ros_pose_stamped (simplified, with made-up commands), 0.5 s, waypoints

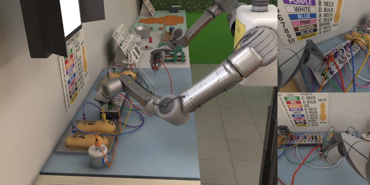R 507 -418 153, 15 56 -82, 97 -26 0, 1, tips 17 38 134, 18 63 135, 7 48 68, -11 47 60. L 720 -123 70, -20 -55 -81, -93 36 -1, 0, tips 17 -39 135, 17 -63 136, 7 -49 68, -11 -47 60. Base. Camera 355 1358 801, 13 -90 -41, -99 -12 -5
right_pose: {position: {x: 0.5073, y: -0.4183, z: 0.1526}, orientation: {x: -0.756, y: -0.581, z: -0.239, w: 0.184}}
right_gripper: {position: 0.0008}
right_thumb: {thumb_x: 0.0166, thumb_y: 0.0385, thumb_z: 0.1340}
right_index: {index_x: 0.0184, index_y: 0.0625, index_z: 0.1353}
right_middle: {middle_x: 0.0072, middle_y: 0.0484, middle_z: 0.0678}
right_ring: {ring_x: -0.0109, ring_y: 0.0468, ring_z: 0.0603}
left_pose: {position: {x: 0.7201, y: -0.1230, z: 0.0698}, orientation: {x: 0.538, y: -0.786, z: 0.176, w: 0.250}}
left_gripper: {position: 0.0002}
left_thumb: {thumb_x: 0.0167, thumb_y: -0.0393, thumb_z: 0.1345}
left_index: {index_x: 0.0171, index_y: -0.0627, index_z: 0.1363}
left_middle: {middle_x: 0.0073, middle_y: -0.0488, middle_z: 0.0680}
left_ring: {ring_x: -0.0107, ring_y: -0.0471, ring_z: 0.0601}
base: {forward: 0.0000, left: 0.0000, turn_left: 0.000}

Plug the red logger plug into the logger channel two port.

right_pose: {position: {x: 0.5078, y: -0.4182, z: 0.1527}, orientation: {x: -0.756, y: -0.581, z: -0.238, w: 0.184}}
right_gripper: {position: 0.0003}
right_thumb: {thumb_x: 0.0196, thumb_y: 0.0604, thumb_z: 0.1260}
right_index: {index_x: 0.0209, index_y: 0.0421, index_z: 0.1264}
right_middle: {middle_x: 0.0072, middle_y: 0.0476, middle_z: 0.0683}
right_ring: {ring_x: -0.0116, ring_y: 0.0463, ring_z: 0.0601}
left_pose: {position: {x: 0.7204, y: -0.1223, z: 0.0675}, orientation: {x: 0.538, y: -0.785, z: 0.176, w: 0.251}}
left_gripper: {position: 0.0000}
left_thumb: {thumb_x: 0.0196, thumb_y: -0.0667, thumb_z: 0.1226}
left_index: {index_x: 0.0223, index_y: -0.0341, index_z: 0.1228}
left_middle: {middle_x: 0.0073, middle_y: -0.0488, middle_z: 0.0691}
left_ring: {ring_x: -0.0107, ring_y: -0.0461, ring_z: 0.0611}
base: {forward: 0.0000, left: -0.0001, turn_left: 0.000}
